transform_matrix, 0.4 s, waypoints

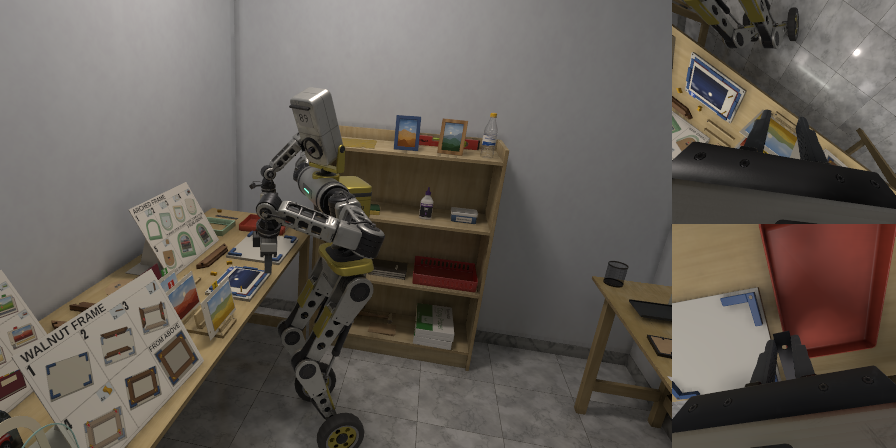R 160 -464 98, 0 0 -100, -47 -88 0, 21. L 338 368 238, -5 -26 -96, 19 94 -27, 36. Base. Camera 611 1634 846, -34 -88 -34, -94 34 6
right matrix: 0.883 -0.470 -0.004 0.160 -0.470 -0.883 0.001 -0.464 -0.004 0.001 -1.000 0.098; gripper: 0.021
left matrix: -0.980 0.192 -0.048 0.338 0.198 0.945 -0.261 0.368 -0.004 -0.266 -0.964 0.238; gripper: 0.036
base: 0.000 0.000 0.000

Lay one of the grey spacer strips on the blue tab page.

right matrix: 0.877 -0.481 -0.001 0.256 -0.481 -0.877 0.001 -0.357 -0.001 -0.001 -1.000 0.097; gripper: 0.000
left matrix: -0.980 0.192 -0.048 0.338 0.198 0.945 -0.262 0.368 -0.005 -0.266 -0.964 0.238
